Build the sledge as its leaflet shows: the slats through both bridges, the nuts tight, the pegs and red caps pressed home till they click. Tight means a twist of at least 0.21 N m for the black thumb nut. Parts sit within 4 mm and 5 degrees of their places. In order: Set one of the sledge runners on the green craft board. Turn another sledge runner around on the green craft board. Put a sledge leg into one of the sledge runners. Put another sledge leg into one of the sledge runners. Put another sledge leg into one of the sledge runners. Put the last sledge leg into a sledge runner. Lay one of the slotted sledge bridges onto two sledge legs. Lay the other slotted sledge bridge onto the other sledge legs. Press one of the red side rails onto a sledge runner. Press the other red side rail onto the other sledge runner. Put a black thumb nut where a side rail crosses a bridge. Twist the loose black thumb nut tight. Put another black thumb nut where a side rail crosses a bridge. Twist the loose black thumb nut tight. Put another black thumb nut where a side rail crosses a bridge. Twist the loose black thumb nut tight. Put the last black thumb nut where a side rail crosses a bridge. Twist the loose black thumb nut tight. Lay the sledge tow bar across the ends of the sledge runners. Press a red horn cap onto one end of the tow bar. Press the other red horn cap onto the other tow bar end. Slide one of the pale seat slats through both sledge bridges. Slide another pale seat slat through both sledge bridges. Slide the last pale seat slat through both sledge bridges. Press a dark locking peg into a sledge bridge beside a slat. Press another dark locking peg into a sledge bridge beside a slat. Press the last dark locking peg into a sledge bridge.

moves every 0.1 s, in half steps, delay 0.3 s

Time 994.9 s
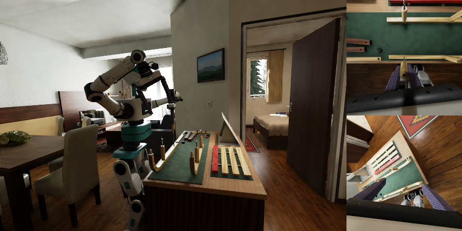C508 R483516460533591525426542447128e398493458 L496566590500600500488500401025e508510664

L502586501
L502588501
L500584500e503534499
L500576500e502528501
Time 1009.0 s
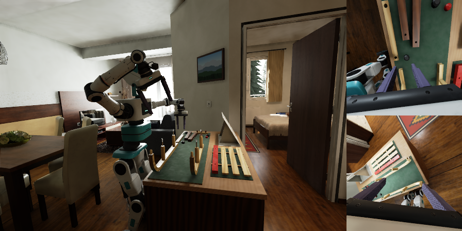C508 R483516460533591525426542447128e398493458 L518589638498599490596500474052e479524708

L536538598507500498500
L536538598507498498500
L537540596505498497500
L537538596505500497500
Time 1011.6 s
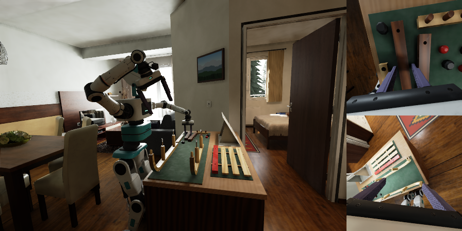C508 R483517460533591525426542447128e398493458 L538621688500600500597500474052e471530713

L500500500500500500460
hold
L500500500500500500463
hold
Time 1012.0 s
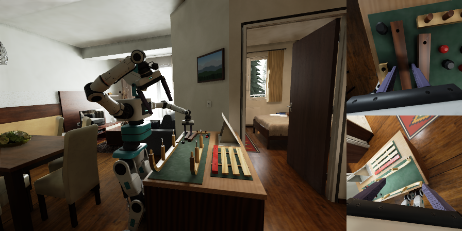C508 R483516460533591525426542447128e398493458 L538621688500600500596500473048e471530713

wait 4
L499474489500504500500
L498450474500510500500
L494440448500522500500
L491442424500532500500
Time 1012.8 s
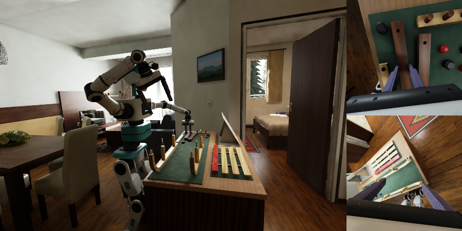C508 R483516460533591525426542447128e398493458 L537621687500600500596500473034e471530713

L490446413500538500500
L491454411499538502500
L489458410499538502500
L491458411499538502500
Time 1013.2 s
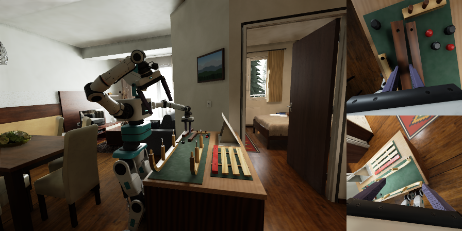C508 R483516460533591525426542447128e398493458 L536608674501600500589500455034e471529713

L490458413500538500500
L491458411500538500500e545482464
L489458410499536502500e546476460
L490458413499536502500
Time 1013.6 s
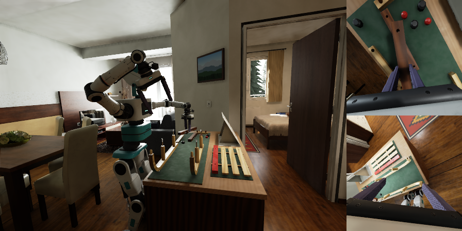C508 R483516460533591525426542447128e398493458 L534598654500600501572500431034e479527708

L491458411498538499500
L489458410498538499500
L491458411500538500500
L490456413500538500500
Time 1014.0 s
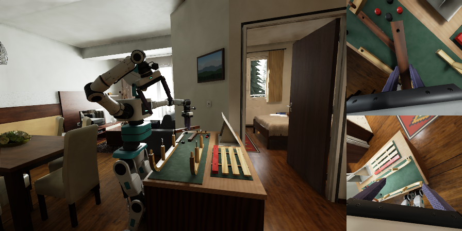C508 R483517460533591525426542447128e398493458 L531588632500600501546501411034e492522696

L491456411500538500500
L490458413500538500500
L491460411498536499500
L491464411498536499500e526476426
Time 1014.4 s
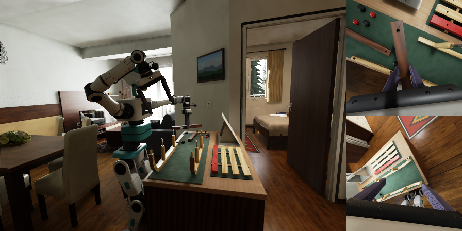C508 R483516460533591525426541447128e398493458 L529578613500600501518501402034e502518682

L490474413500538500500e522480425
L491486417500536500500e517486426
L493494437498526499500
L496498459498516499500
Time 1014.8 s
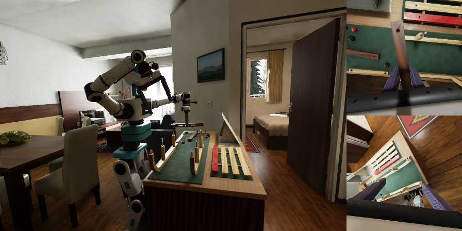C508 R483516460533591525426541447128e398493458 L527571595500600501493501400034e507514669

L498500479498510499500
L499500489
L499498496500502500500
hold
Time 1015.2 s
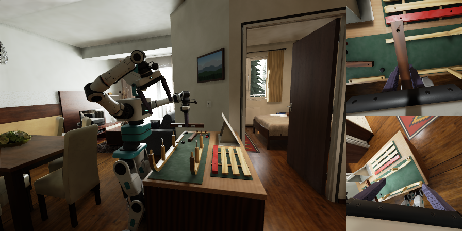C508 R483516460533591525426542447128e398493458 L526570583500600501475501403034e510512656

hold
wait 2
L497512501
L497522503
L497524503
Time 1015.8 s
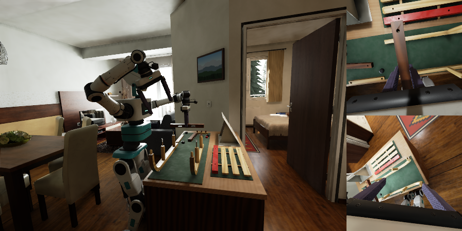C508 R483516460533591525426542447128e398493458 L526570582500600501473501404034e510512655

L497520501
L500516500
L500514500
L500510500
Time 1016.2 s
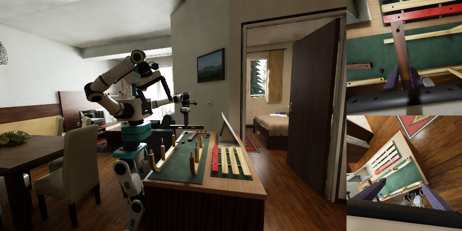C508 R483516460533591525426542447128e398493458 L525574582500600501474501404034e510514656

hold
hold
hold
L500510500
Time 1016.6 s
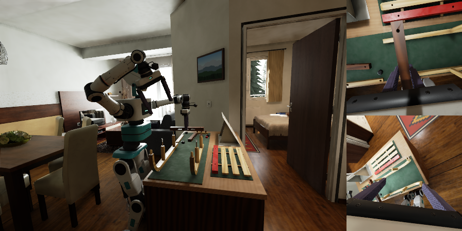C508 R483517460533591525426542447128e398493458 L525577582500600501473501404034e511515656

L500522500
L500530500
L500530500
L499530502
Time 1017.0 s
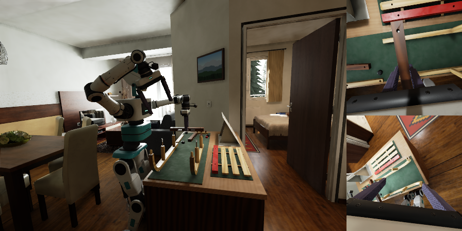C508 R483517460533591525426542447128e398493458 L525580582500600501473501404034e511517656

L500526500
L500520500500498500500
L500516500
hold
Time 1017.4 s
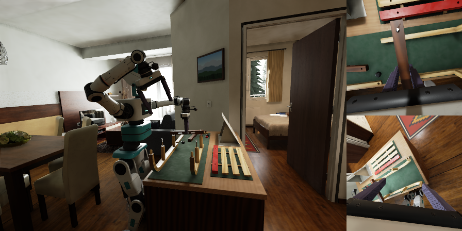C508 R483517460533591525426542447128e398493458 L525586582500600500473500404034e511519656

hold
hold
L500498500500500500500
hold
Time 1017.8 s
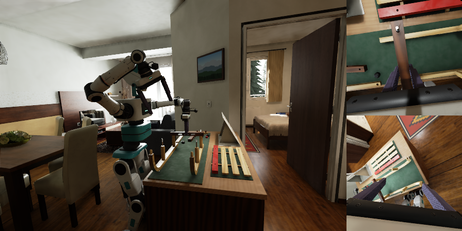C508 R483517460533591525426542447128e398493458 L525588582499600501474500404034e511521656

hold
hold
L500500500500500500512
hold
hold
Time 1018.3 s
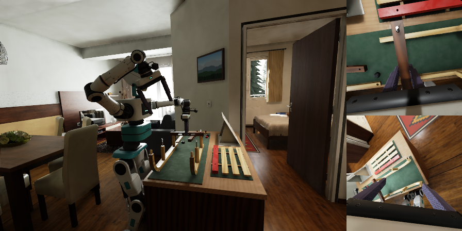C508 R483516460533591525426542447128e398493458 L525588582499600501474500404034e511521656

hold
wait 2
L501476503499498497500
L501452509499496497500
L505454525500490500500
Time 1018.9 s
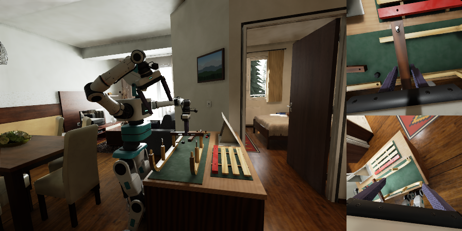C508 R483516460533591525426542447128e398493458 L525588582499600501474500404046e511521656

L510468541500482500503
L515486559500472500500
L520500576500464500504
L520514582500462500500
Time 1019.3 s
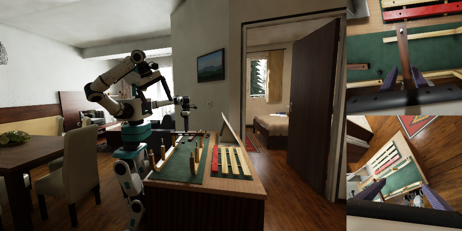C508 R483516460533591525426542447128e398493458 L526581585500600500477500403046e510518659

L520526582500462500503
L521532580500462500500
L522534581500464500500
L522534581500464500500e470514555
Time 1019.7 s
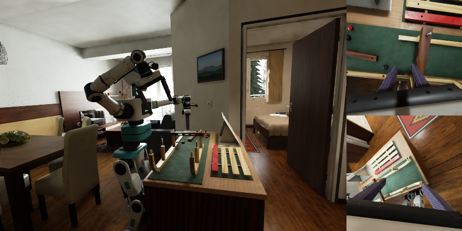C508 R483516460533591525426542447128e398493458 L529580600501600499502499400050e507518672

L521534580500462500500e466510554
L521536580500462500500e465510550
L521534580500462500500
L522534581500462500500
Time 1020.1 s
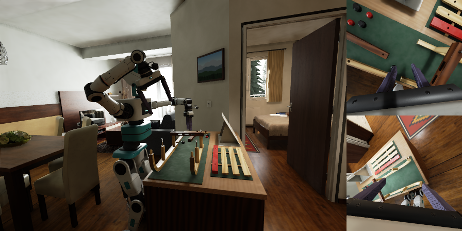C508 R483516460533591525426542447128e398493458 L534587618501600499531499405052e500522686

L522534583500462500500
L521534580500464500500
L521534580502464501500
L522534581502462501500
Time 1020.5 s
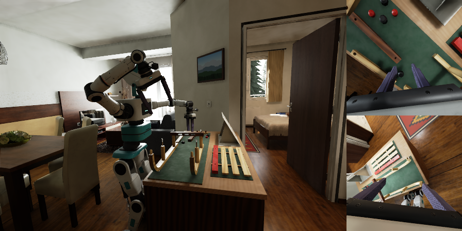C508 R483516460533591525426542447128e398493458 L539595636501600499557499418052e492525696

L522534581501462498500
L521534580501464498500
L519532578500466500500
L515524559500472500500
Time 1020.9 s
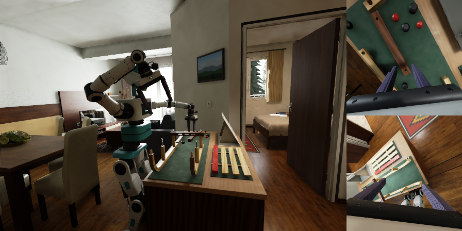C508 R483516460533591525426542447128e398493458 L544603654500600499578499438052e486528703

L509514537501482498500
L507508519501490498500
L503504509
hold
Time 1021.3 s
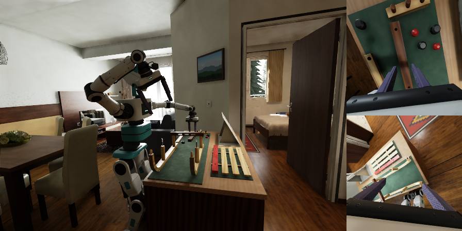C508 R483516460533591525426542447128e398493458 L548610670500600499591499459052e482530706

hold
L500500500
hold
hold
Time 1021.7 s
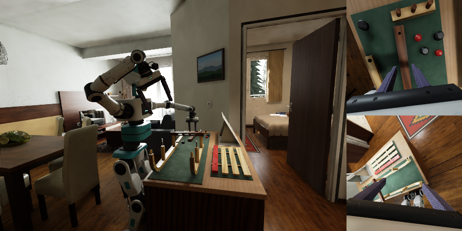C508 R483517460533591525426542447128e398493458 L549611673501600499593498464052e481530707

L502518501501500503500
L504538501
L502548501501500503500e514504490
L502544501e511502491
L502526501e503504497
Le500502500
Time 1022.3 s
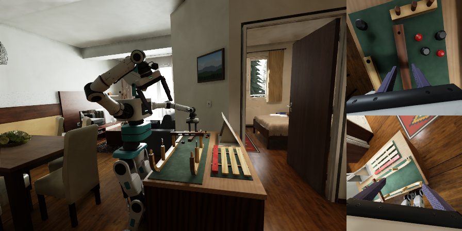C508 R483517460533591525426542447128e398493458 L549615673500600500593500464052e483532705

hold
L500498500500500500460
L500500500500500500460
L500500500500500500460
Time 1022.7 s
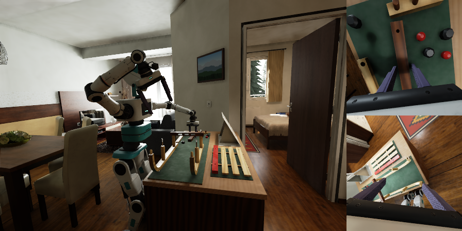C508 R483516460533591525426542447128e398493459 L549621673500600500593500463052e484532704

L500500500500500500460
L500500500500500500490
L500500500500500500490
L500500500500500500490
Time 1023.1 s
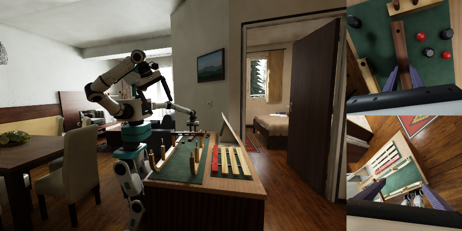C508 R483516460533591525426542447128e398493459 L549621673500600500593500463034e484532704

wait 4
L497476489500502500500
L495450471500506500500
L492436447500514500500
L488434427500520500500
L486434414500522500500
L484434411500522500500
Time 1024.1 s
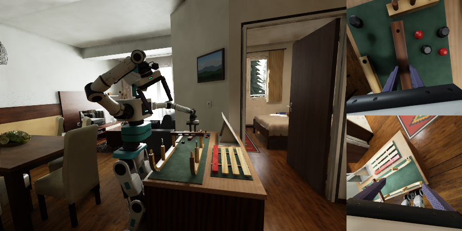C508 R483516460533591525426542447128e398493459 L549616671500600500592500461034e484531705

L484436411499524502500
L486436412499524502500
L486436414500522500500
L484438413500522500500
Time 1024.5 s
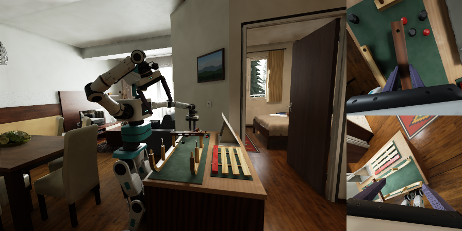C508 R483517460533591525426542447128e398493459 L546601653501600501585500447034e488527701

L486438414499524502500
L484440411499524502500
L484450405500524500500e534468439
L484462400500526500500
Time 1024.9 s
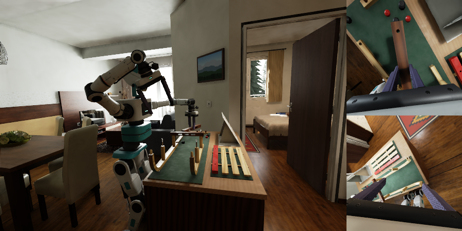C508 R483516460533591525426541447128e398493459 L542587633500600501574500433034e496523692

L482472398500526500500
L483480396498526499500
L482484393498528499500
L482484393498528499500
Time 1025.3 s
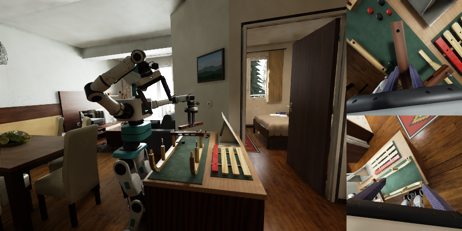C508 R483516460533591525426542447128e398493458 L538576610499600501558501418034e506516673

L482484393498528499500
L484486394500528500500
L483492396500528500500
L484496400498526499500
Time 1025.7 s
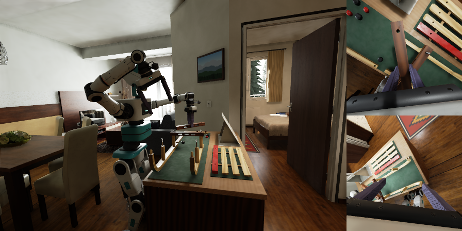C508 R483516460533591525426541447128e398493458 L535572589500600501542501409034e510514659

L486498420498520499500
L490498444498514499500
L496500472
L499500491498502499500
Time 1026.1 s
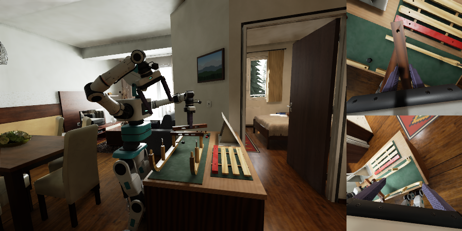C508 R483517460533591525426541447128e398493458 L531570566499600501522502402034e510513637

hold
hold
B500500499
B500500491
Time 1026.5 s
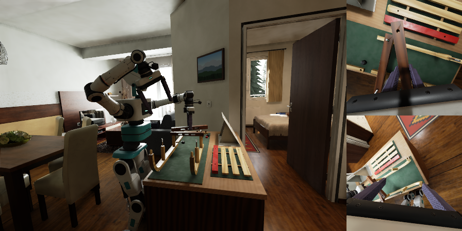C508 R483517460533591525426542447128e398493458 L529571558499600501515501401034e509513629

B500500477
R496500499 B500500461
L499498497 B500500448
R497500497 L499498497 B500500439
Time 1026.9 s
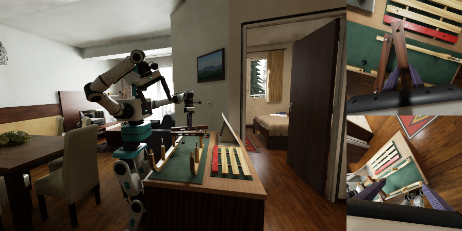C508 R482517460533591525426541448128e397493459 L529571557499600500514500401034e510513629

B500500433
B500500432
B500500436
B500500444
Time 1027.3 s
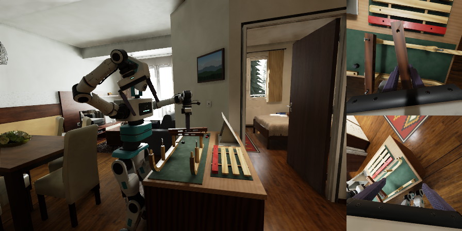C508 R462517450537591520419542459128e377493462 L523570539499600501499501400034e515513613

B500500455
B500500469
B500500485
R504500501 L503500503
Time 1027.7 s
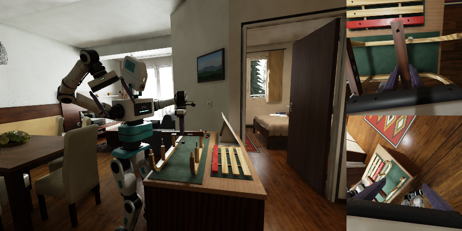C508 R433517442540591512412542476128e353493470 L511570518500600501480501402034e517513591

L503500503
hold
hold
hold
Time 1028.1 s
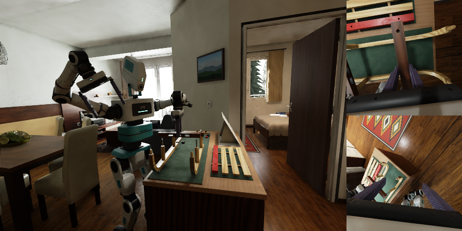C508 R425517441541591510411542481128e346493474 L506570512500600501474501404034e517513585

hold
hold
hold
hold
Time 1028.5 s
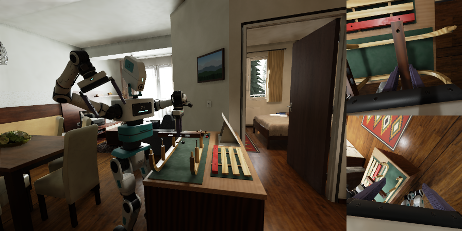C508 R425517441540591510411542481128e346493474 L507571512500600501474501403034e517513586

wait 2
L497510501
L493520502
L495522503500502500500
L497518501
L500516500
L502516501
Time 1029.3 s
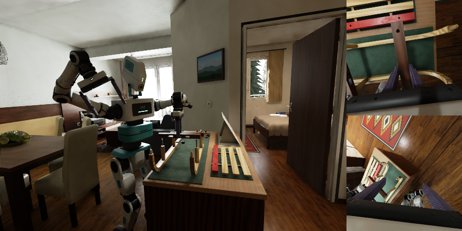C508 R425517441540591510411542481128e346493474 L506573512500600501474501403034e518514586

hold
hold
hold
hold
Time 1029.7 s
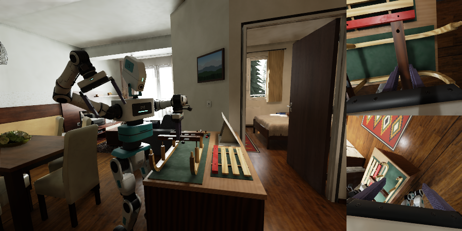C508 R425517441540591510411542481128e346493474 L506577512500600501473501404034e518516586

hold
L498512499
L498524499
L500530500
L500528500
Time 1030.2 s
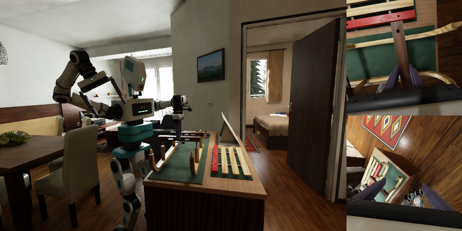C508 R425516441540591510411542481128e346493474 L506578512500600501473501404034e518517586

L499528502
L500526500
L500522500
L500514500
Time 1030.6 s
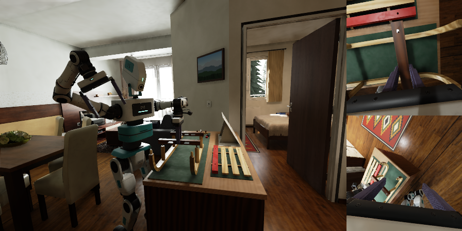C508 R425517441540591510411542481128e346493474 L506584512500600501473501404034e519519586

L500506500
hold
L500500500
hold
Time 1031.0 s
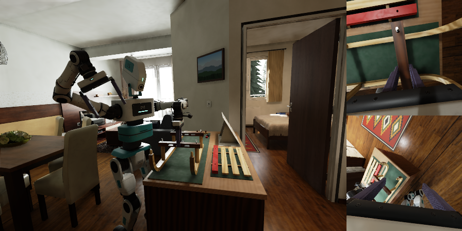C508 R425517441540591510411542481128e346493474 L506588512500600501473501404034e519522586

L500500500500500500512
hold
hold
hold
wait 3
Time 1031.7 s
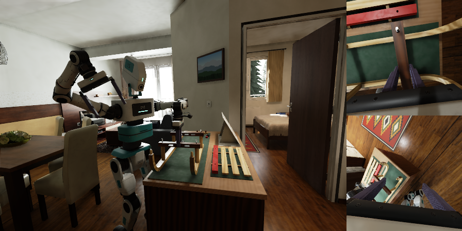C508 R425517441540591510411542481128e346493474 L506588512500600501473501404045e519522586

hold
L500476500500498500500
L504452501500496500500
L515450505499490502500
L526466510501482503503
L540482513501474504500
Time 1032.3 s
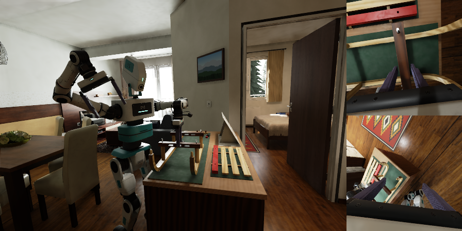C508 R425517441540591510411542481128e346493474 L506585512500600500474500403046e519521586

L548494515500468506506
L551500516500464506500
L553500517501462504500
L553500517501462504500
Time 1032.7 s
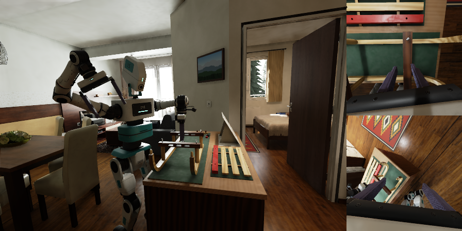C508 R425517441540591510411542481128e346493474 L514578515496600500493500400052e521518590

L554500515498464506500
L552502515498464506500
L552506515499464504503
L552514515499464504500
